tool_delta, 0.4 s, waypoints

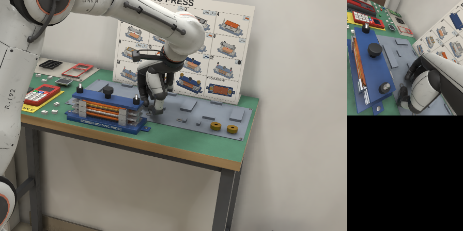R -23 510 1095, 1 100 0, -40 1 92, 11, tips 24 44 154, 25 90 156, 9 62 106, -14 57 94, -30 55 84. Base. Camera 523, 4 43 90, 100 -9 0

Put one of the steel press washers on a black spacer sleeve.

R502500516500501499499t500500500i500500500m500500499r500500500l500500500 B500500500
